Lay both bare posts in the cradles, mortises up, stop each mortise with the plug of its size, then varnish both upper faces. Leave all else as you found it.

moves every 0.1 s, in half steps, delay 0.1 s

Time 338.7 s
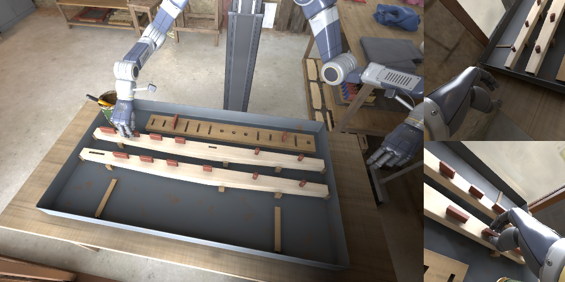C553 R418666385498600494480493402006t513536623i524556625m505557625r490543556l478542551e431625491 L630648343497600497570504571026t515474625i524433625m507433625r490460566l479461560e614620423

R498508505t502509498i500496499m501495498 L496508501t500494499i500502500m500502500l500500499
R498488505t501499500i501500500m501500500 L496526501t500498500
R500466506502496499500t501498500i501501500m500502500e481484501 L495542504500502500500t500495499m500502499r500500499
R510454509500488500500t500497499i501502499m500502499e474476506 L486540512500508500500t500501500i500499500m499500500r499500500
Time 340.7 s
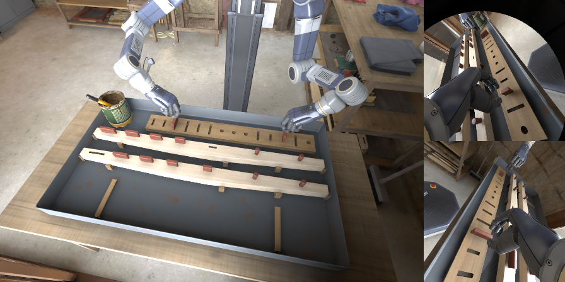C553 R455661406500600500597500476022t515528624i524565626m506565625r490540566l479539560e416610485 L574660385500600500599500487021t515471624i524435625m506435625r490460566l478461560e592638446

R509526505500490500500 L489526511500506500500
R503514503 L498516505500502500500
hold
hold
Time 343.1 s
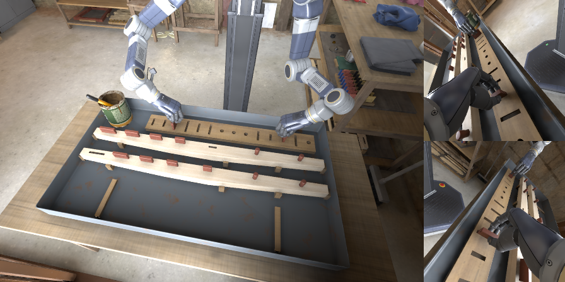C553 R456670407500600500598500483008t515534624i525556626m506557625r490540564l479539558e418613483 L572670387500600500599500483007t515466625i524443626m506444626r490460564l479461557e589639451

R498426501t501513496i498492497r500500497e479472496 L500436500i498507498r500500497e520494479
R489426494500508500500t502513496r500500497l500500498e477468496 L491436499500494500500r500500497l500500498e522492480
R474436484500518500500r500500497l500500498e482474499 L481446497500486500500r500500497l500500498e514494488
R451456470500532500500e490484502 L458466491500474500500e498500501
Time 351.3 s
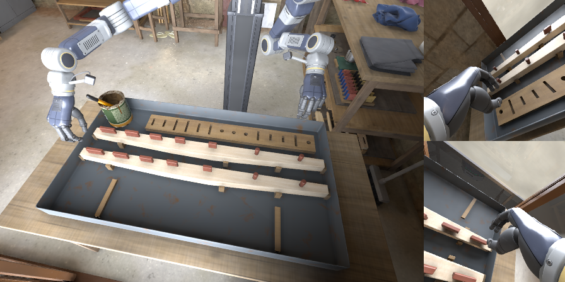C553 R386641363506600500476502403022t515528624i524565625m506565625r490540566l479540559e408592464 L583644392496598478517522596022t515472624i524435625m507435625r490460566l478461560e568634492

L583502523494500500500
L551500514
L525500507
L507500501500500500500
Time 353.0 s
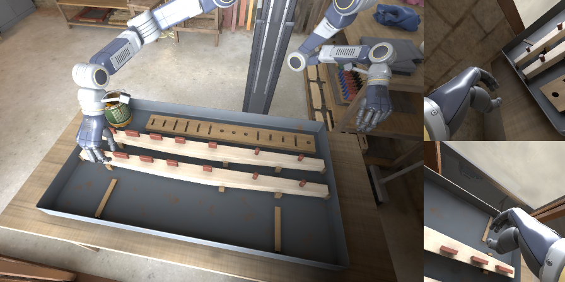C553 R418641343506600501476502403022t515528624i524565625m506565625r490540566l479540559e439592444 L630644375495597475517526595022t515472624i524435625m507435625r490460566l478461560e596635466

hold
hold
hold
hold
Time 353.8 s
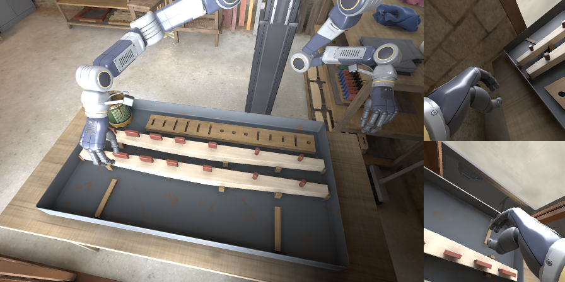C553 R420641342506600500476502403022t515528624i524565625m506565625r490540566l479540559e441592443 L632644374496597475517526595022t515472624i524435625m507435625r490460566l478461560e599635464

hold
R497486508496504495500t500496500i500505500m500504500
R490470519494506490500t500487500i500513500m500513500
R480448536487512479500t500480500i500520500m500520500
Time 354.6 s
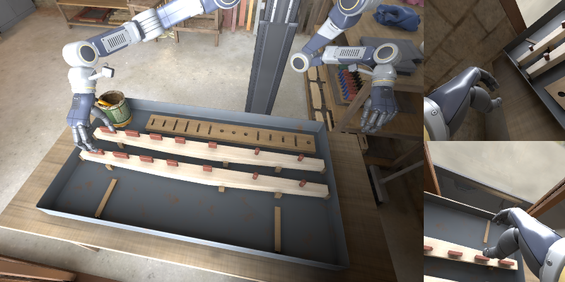C553 R413626351526595484463495407080t515500625i524595626m506595625r490540566l479540559e440594454 L631644374496597474517526595022t515472624i524435625m507435625r490460566l478461560e598635464

R464456555477522464500i500503499
R465480557477522464500
R465494557477522464500i500502499
R465502557477522464500t500499500
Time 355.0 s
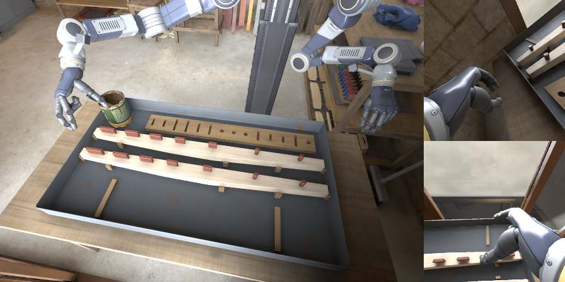C553 R405616363546580462445491417096t515488623i524604625m506606625r490540566l479540559e442598464 L632644374496597475517526595022t515472624i524435625m507435625r490460566l478461560e599635464

R465504557478522466500
R467504557478520466500e519526527
R467504557477520464500
R467504557479522463500
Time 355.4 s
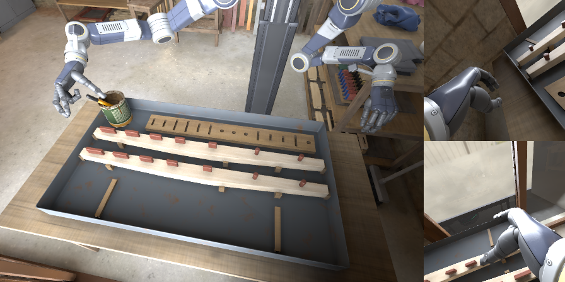C553 R397616375556557440430495429096t515487623i524602626m506606625r490540566l479540559e447605470 L632644374496597475517526595022t515472624i524435625m507435625r490460566l478461560e599636464

R469504556478522466500
R469504556478522466500
R470504555478522466500
R472504552478520466500
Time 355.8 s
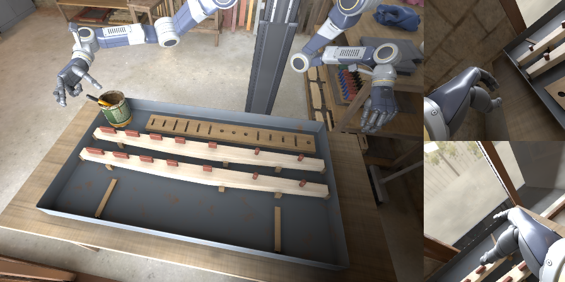C553 R390616386557529423419504442096t515487623i524602626m506606625r490540566l479540559e452611474 L632644374496597475517526595022t515472624i524435625m507435625r490460566l478461560e599636464

R475504549479518470500
R482502535487514477500
R489500522492510486500
R496498510495504493500
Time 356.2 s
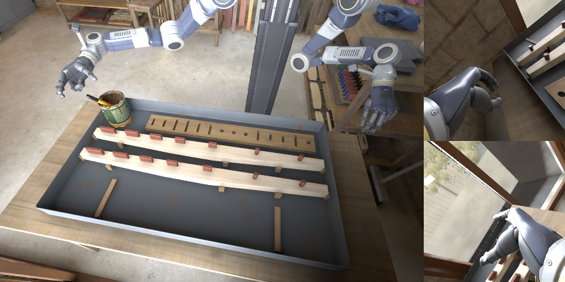C553 R384616396549505413414516452096t515487623i524602626m506606625r490540566l479540559e456615476 L631644374496597475517526595022t515472624i524435625m507435625r490460566l478461560e599636464

hold
hold
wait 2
Rt509505502i500506498m500501500
Rt538528501i501517493m500511498r500497508l500499503
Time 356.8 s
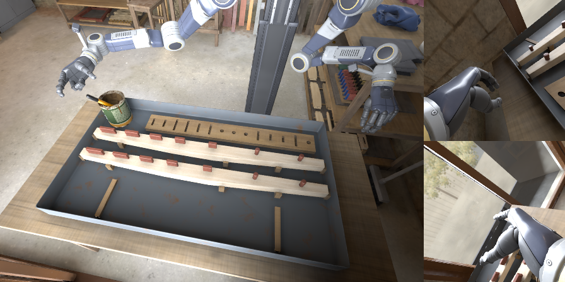C553 R383616397548501412413517453096t515487623i524602626m506606625r490540566l479540559e456616476 L632644374496597475517526595022t515472624i524435625m507435625r490460566l478461560e599636464

Rt557558487i502531482m499526493r497515541l499502522
Rt548582466i503534475m498534486r494563552l490529543
Rt508587453m498528485r493597526l484568532
Rt482562464m499516488r495584493l482578502
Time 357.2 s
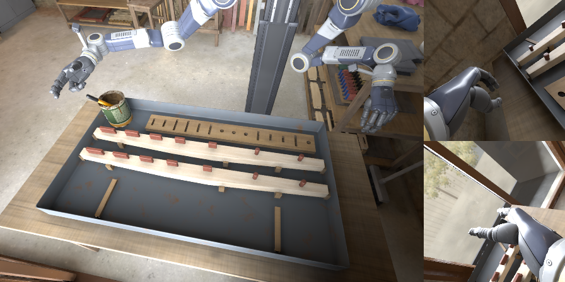C553 R383616397548502412413517453075t575542611i525630611m505632619r487556609l478543585e456616476 L632644374496597475517526595022t515472624i524435625m507435625r490460566l478461560e599636464

Rt482528483m500509492r498546478l487552483
Rt488509496i500499500m500503497l497521485
Rt498501500i499480510m500488507r501498500l500504497
Rt502497502i497457510m500462514r502474513l503489508
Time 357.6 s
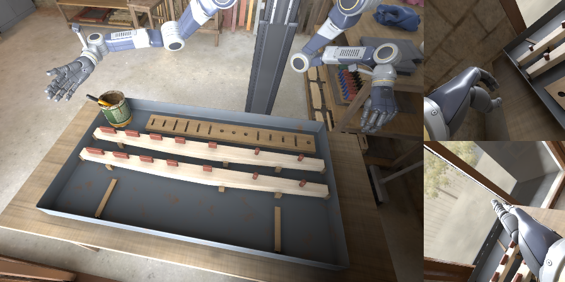C553 R383616397548502412413517453027t560602575i526638604m505649606r482643600l459621587e456616476 L632644374496597475517526595022t515472624i524435625m507435625r490460566l478461560e599636464

Rt505495504i497449499m500451508r504451511l506467512
Rt503496503i498466493m500453496r503449500l507458506
Rt503497502m500473494r502464492l505464495
Rt501498501i500495497l503480493
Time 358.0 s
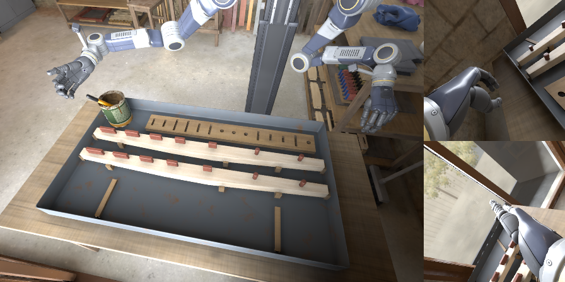C553 R383616397548502412413517453000t563598579i523586608m505597616r486594613l465589599e456616476 L632644374496597475517526595022t515472624i524435625m507435625r490460566l478461560e599636464

Rm500496498
Rl501497498
R503504503
R503516503
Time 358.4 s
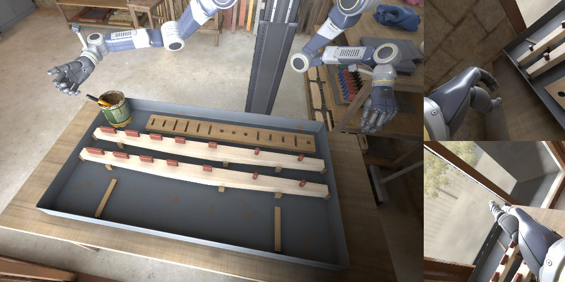C553 R383616397548502412413517453000t564596580i523581605m505584612r487578606l469569592e456616476 L632644374496597475517526595022t515472624i524435625m507435625r490460566l478461560e599636464

R501534502e503500497
R501552502e501502491
R503562501e500504485
R504564499
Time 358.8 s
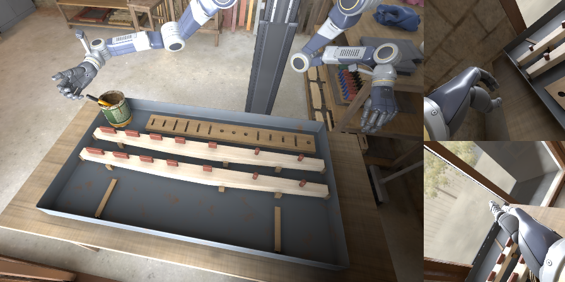C553 R382624397547502412413517453000t564596580i523581605m505584611r487578606l468568591e456616474 L632644374496597475517526595022t515472624i524435625m507435625r490460566l478461560e599636464

R503550501
R503532503
R509514507
R517504510
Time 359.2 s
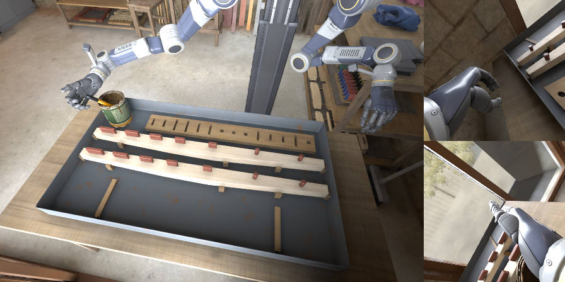C553 R383636397548501412413517453000t564596580i523581605m505584611r487578606l468568591e456617471 L631644374496597475517526595022t515472624i524435625m507435625r490460566l478461560e599636464

R526498517
R536498524i500495498m500495498r500495498l500496498
R541496527i500487493m500486492r501486492l501490493
R541496527i500487493m500486492r501487492l501490493
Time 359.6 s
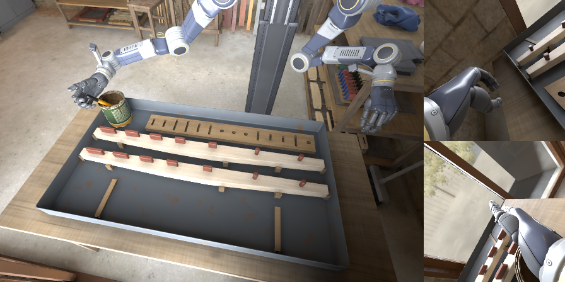C553 R388636401547502412413517454000t564596580i523580604m505583611r487577605l468567591e462621475 L632644374496597475517526595022t515472624i524435625m507435625r490460566l478461560e599636464

R541498527i499488492m500487491r501488491l502491492e545530504
R540498525i499490491m500489490r500490490l500503503e545532495
R532498521i500492490m500490489r500491490e536524494
R526500517500500500500i500502502m500492489r500493489e528516495
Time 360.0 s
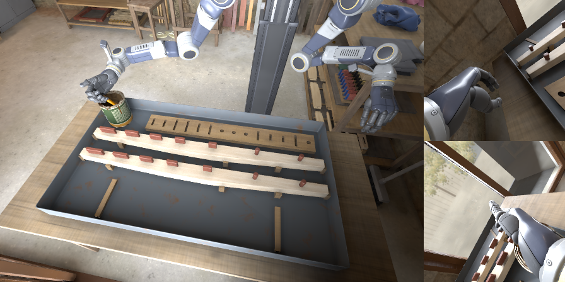C553 R397636406547502412413517454000t564596580i522563594m505565599r488560593l470557583e472628476 L632644374496597475517526595022t515472624i524435625m507435625r490460566l478461560e599636464

R517498510m500493489r500494489e517508493
R507498506m501493488r500494489e506504493
Rm500493488r500494488e500502496
Rm500494488r500494488
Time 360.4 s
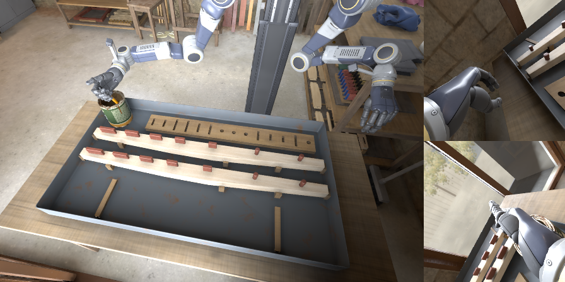C553 R400636409547502412413517454000t564596580i522565596m505555584r488551579l469563588e476631475 L632644374496597475517526595022t515472624i524435625m507435625r490460566l478461560e599635464

Ri500498498m500500499r500500499l500498498
Rt499501500m500501500r500501500l500497498
Rt497501500i500497497m500500499r500500499l500497498
Rt496502499i500497497m500500498r500500499l500497498
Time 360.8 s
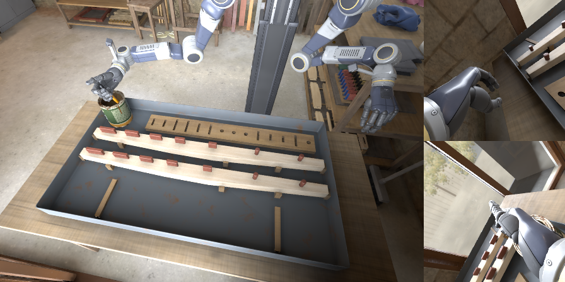C553 R400636409547502412413517454000t564596580i522563594m505551576r488548572l469561586e476631475 L632644374496597475517526595022t515472624i524435625m507435625r490460566l478461560e599635464

Ri500496496m500500498r500500498l501497497
Rt496502499i500496496m500500498r500500498l501497497
R503498501t495502499i500497496m500500497l500497498
Ri500498497m500500497r500500498
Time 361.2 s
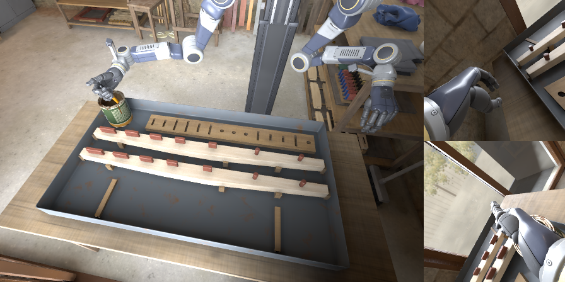C553 R400636409547502412413517454000t560598579i522559590m505551573r488548569l470557583e476631475 L632644374496597474517526595022t515472624i524435625m507435625r490460566l478461560e599635464

Rt497501499i500498497m500500497r500500498l500499499
Rt498501500i500498497m500500497r500500498l500499499
Ri500498497m500500497r500500498
Ri500498497m500500497r500500498l500499499
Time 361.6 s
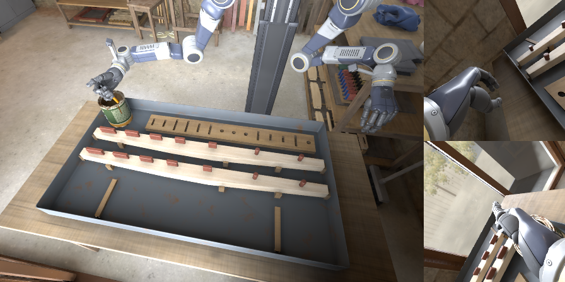C553 R400636409547502412413517454000t555600578i522556585m505551569r488547566l470555582e476631475 L632644374496597475517526595022t515472624i524435625m507435625r490460566l478461560e599635464

Ri500498497m500500497r500500498
Ri500498497m500500497r500500498l500499499
Ri500498497m500500497r500500498l500499499
Ri500499497r500500498
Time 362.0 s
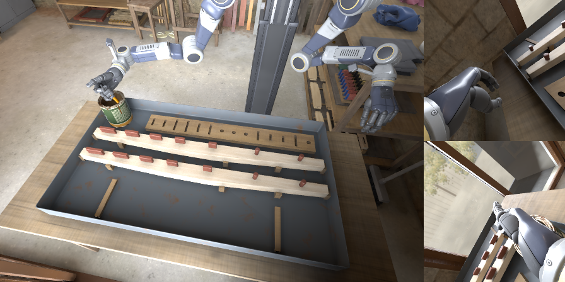C553 R400636409547502412413517454000t554600578i522554582m505551566r488548564l470554581e476631475 L632644374496597475517526595022t515472624i524435625m507435625r490460566l478461560e599635464

Ri500499497m500500497r500500498l500499499
Ri500499497r500500498
Ri500499497m500500497r500500498l500499499
Ri500499497r500500498
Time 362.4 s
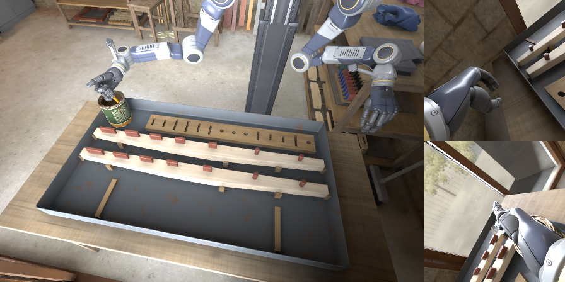C553 R400636409547502412413517454000t554600578i522552578m505549564r488548561l470553580e476631475 L632644374496597475517526595022t515472624i524435625m507435625r490460566l478461560e599635464

Ri500499497m500501497l500499499
Ri500499497m500501497r500500498
Ri500499497l501499499
Ri500499497m500501497r500500498
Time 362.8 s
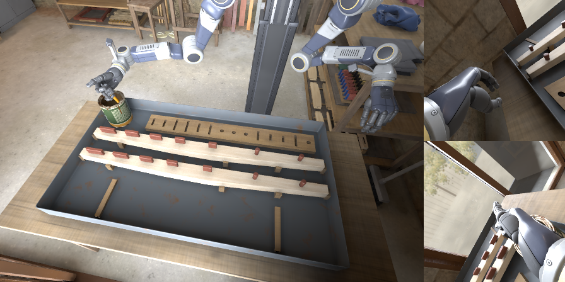C553 R400636409547502412413517454000t554600578i522551574m505548562r488547560l470552579e476631475 L632644374496597475517526595022t515472624i524435625m507435625r490460566l478461560e599635464

Ri500500497m500501497l500499499
Ri500500497m500501497r500500498l500499499
Ri500500497m500501497l500499499
Rm500501497r500501498l500499499
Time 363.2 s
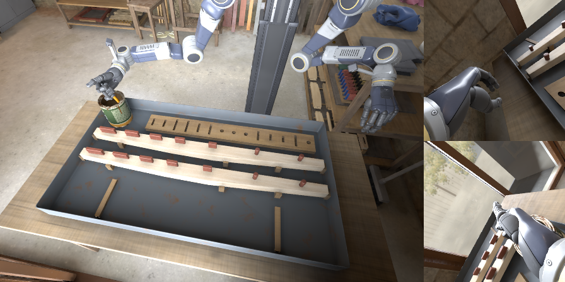C553 R400636409547502412413517454000t554600578i522550570m505547560r488546559l471551578e476631475 L632644374496597475517526595022t515472624i524435625m507435625r490460566l478461560e599635464

R499496498i500500497m500501497r500501498l500499499
R495492493501500502500m500501497l500499499
R488484486501500504500i501500497m500501497r500501498l500499499e485496484
R479476480500500504500m500501497l500499499e477492475
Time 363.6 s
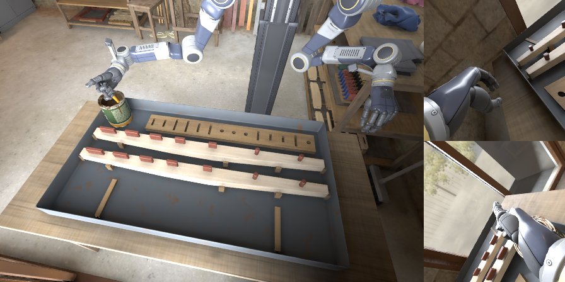C553 R399635408547502412413517454000t554600578i522550567m505546558r488546557l471550576e475630475 L632644374496597475517526595022t515472624i524435625m507435625r490460566l478461560e599635464

R478470477500500504500i500500498m500501497r500501498l500499499e473490476
R479468480502500506500i500500498l500499499e474488484
R486454486501500504500i500500498m500501497r499501498l500499499e481490495
R493438494i500500498r499501498l500499499
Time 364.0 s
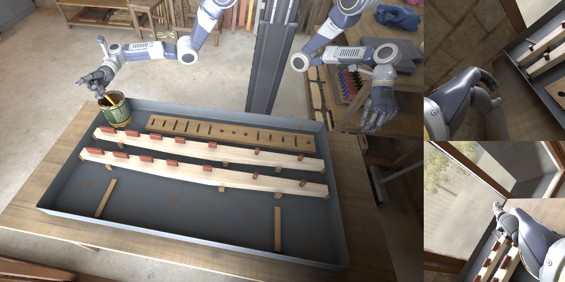C553 R394630403548505412413514453000t554600578i523549564m505545556r488545556l471548575e470628470 L631644374496597475517526595022t515472624i524435625m507435625r490460566l478461560e599635464

R499424498i500500498m500501497l500499499
R503416501i500500498r500501498l500499499
R503414503i500500498r500501498l500499499e484490493
R503418503i500501498r500501498l500499499e483488494
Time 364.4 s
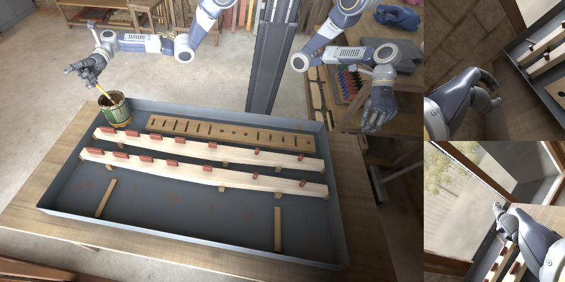C553 R393614402548505412413514453000t554600578i523548562m505545554r487545555l471547574e467626471 L632644374496597475517526595022t515472624i524435625m507435625r490460566l478461560e599635464

R503436501i500501498r500501498l500499499
R501456502i500501498r500501498l500499499
R503476501i500501498r500501498l500499499
Ri500501498r500501498l500499499
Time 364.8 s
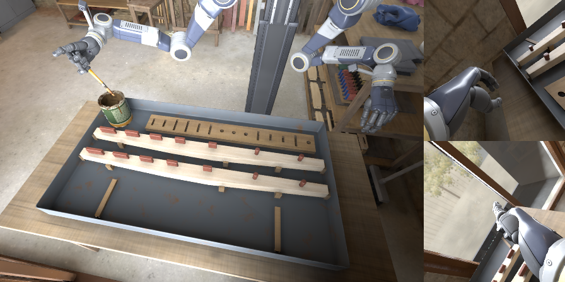C553 R393600402547505412413514454000t554600578i523548561m505545553r488544554l471546573e464624470 L631644374496597475517526595022t515472624i524435625m507435625r490460566l478461560e599635464

Ri500501498r500501498l500499499
Ri500501498r500501498l500499499
Ri500501498r500501498l500499499
R504498500r500501498l500499499
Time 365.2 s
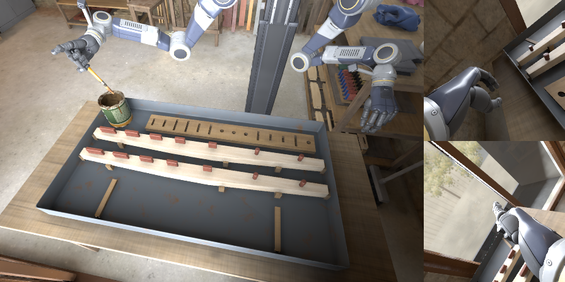C553 R393599402548505412413514453000t554600578i523548559m505545553r488543552l471545572e464624470 L631644374496597475517526595022t515472624i524435625m507435625r490460566l478461560e599635464

R510498492500498500500i500501498r500501498l500499499
R519498477502498499500r500501498l500499499
R533500452503496497500i501501498r500501498l500500499
R547502429503494492500l500500499
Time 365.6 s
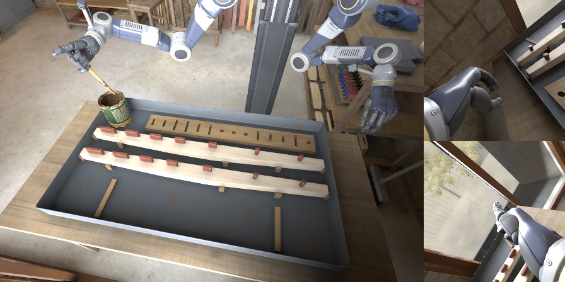C553 R395599400548505413413514453000t554600578i522547558m505545553r488543551l471543570e464624469 L631644374496597475517526595022t515472624i524435625m507435625r490460566l478461560e599635464

R562504408506492489500i500501498r500501498l500500499
R573502393506490489500i500501498l500500499
R578504384506490489500i500501498r500501498l500500499e507508474
R579504382506490489500i500501498l500500499
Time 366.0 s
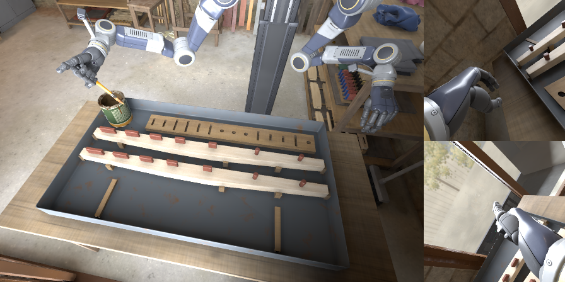C553 R408600380554505416418523448000t554600578i523547557m505545553r488543550l471543569e467627464 L632644374496597475517526595022t515472624i524435625m507435625r490460566l478461560e599635464

R579504382508490488500r500501498l500500499
R581506381508490488500l500500499
R581506381506490489500l500500499
R580506383506490487500r499501498l500500499e485484452
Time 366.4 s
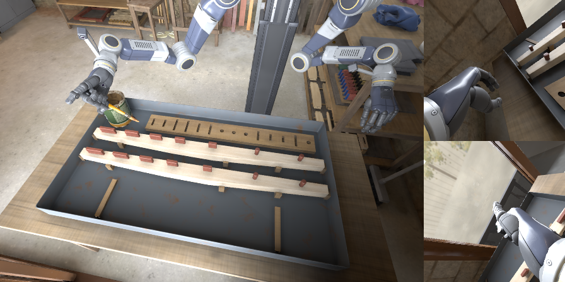C553 R428602349562504422426534443000t554600578i523546557m505544553r488542548l471544568e466627452 L632644374496597475517526595022t515472624i524435625m507435625r490460566l478461560e599635464

R580510383507490486500l500500499
R581518385508492488500l500500499
R584534393507492491500r500501498l500500499
R584548408505494491500l500500499
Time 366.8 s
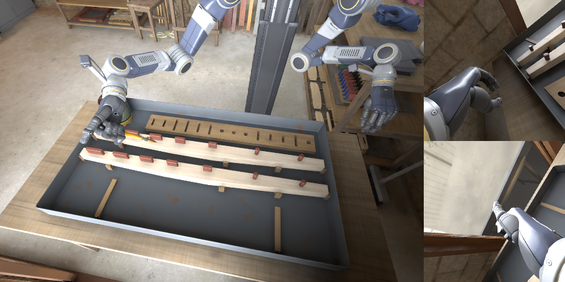C553 R444605326568501427433543439000t554600578i523546557m505544553r487542548l471543567e464623443 L632644374496597475517526595022t515472624i524435625m507435625r490460566l478461560e598635464

R574556431503496492500l500500499
R559556454503498497500l500500499e516504476
R540542477l500500499
R525524492502500499500l500500499
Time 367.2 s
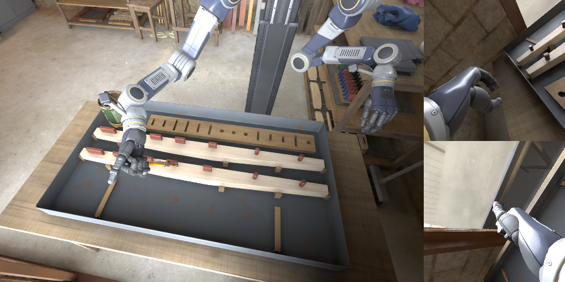C553 R460617309571500430439549438000t554600578i523546556m505544553r487542547l471543566e468623434 L632644374496597475517526595022t515472624i524435625m507435625r490460566l478461560e598635464

R513510499
R505502502500500500500l500500499
hold
Rl500500499
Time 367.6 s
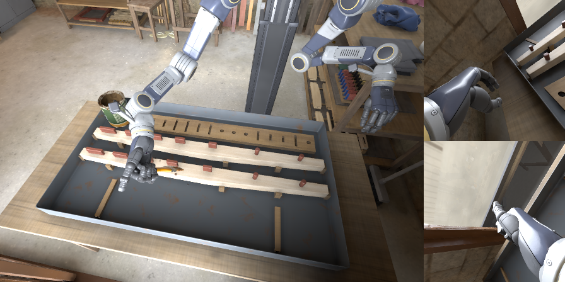C553 R464620308571500430439549438000t554600578i523546556m505544553r487542547l471543565e469624433 L632644374496597475517526595022t515472624i524435625m507435625r490460566l478461560e598635464

hold
Rl500500499
R499498503
Rl500500499
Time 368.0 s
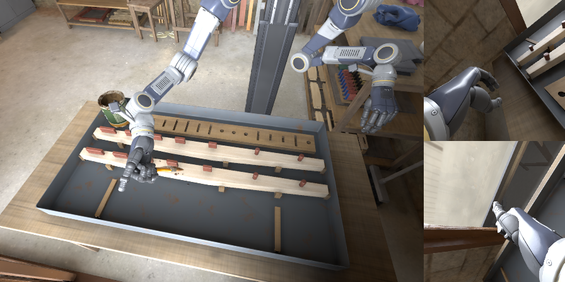C553 R464620308571500430439549438000t554600578i523546556m505544553r487542547l472543565e470624433 L632644374496597475517526595022t515472624i524435625m507435625r490460566l478461560e598635464

hold
Rl500500499
hold
Rl500500499
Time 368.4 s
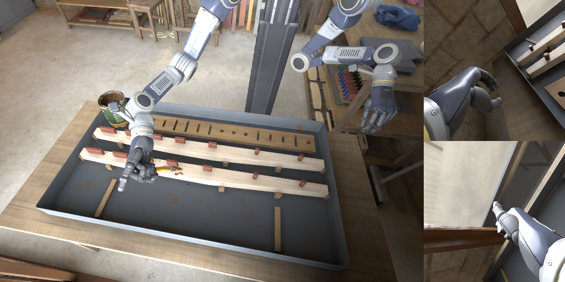C553 R463620308571500430439549438000t554600578i523546556m505544553r487542547l472543564e469624434 L632644374496597475517526595022t515472624i524435625m507435625r490460566l478461560e598635464

hold
R501502504l500500499
R501510504496502501500
R500520506495506504500
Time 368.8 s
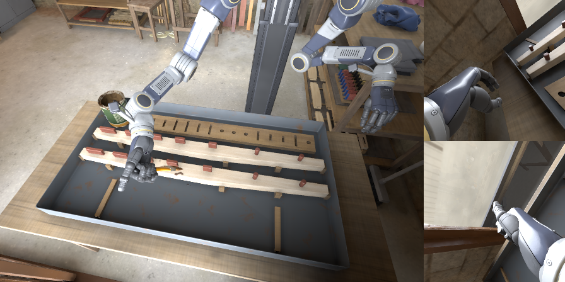C553 R463621308571500430439549438000t554600578i523546556m505544553r487542547l472543564e470624434 L632644374496597475517526595022t515472624i524435625m507435625r490460566l478461560e598635464

R502530510493508505500l500500499
R501532513491508506500
R500532511491508506500
R502526506495506504500l500500499
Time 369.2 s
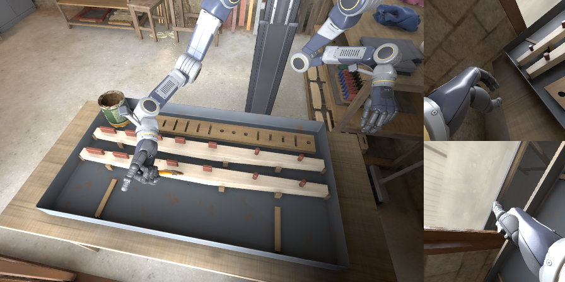C553 R463628310567499426433543439000t554600578i523546556m505544553r487542547l472542564e476629437 L632644374496597475517526595022t515472624i524435625m507435625r490460566l478461560e598635464

R503518501
R514510497498500501500
R531508492498498501500l500500499
R556506488500496500500
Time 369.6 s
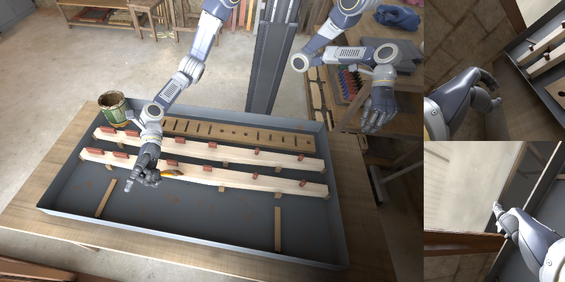C553 R464631310566498424432541440000t554600578i523546557m505544553r488542546l472542563e477630437 L632644374496597475517526595022t515472624i524435625m507435625r490460566l478461560e598635464

R577502488499494498500l500500499
R590500487497494499500l500500499e517506500
R592500487497494499500e516506498
R592498489497494499500l500500499e519506494
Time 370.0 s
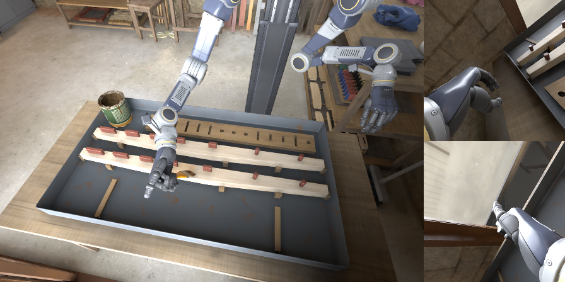C553 R479632307569499427434541437000t554600578i523547557m505544553r488541546l472542562e480631436 L632644374496597475517526595022t515472624i524435625m507435625r490460566l478461560e598635464

R592498489496494500500
R591498489496494500500l500500499
R589500490497494499500
R574500492497494497500l500500499
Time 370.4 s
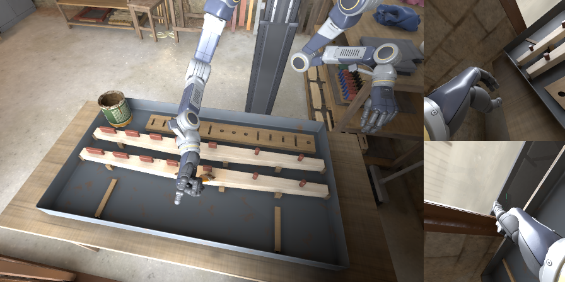C553 R498632304572500431437541434000t554600578i523547557m505544553r488541546l472542562e484632434 L632644374496597475517526595022t515472624i524435625m507435625r490460566l478461560e598635464

R552498494
R515498500l500500499
R481498507497502499500
R449498512497504499500
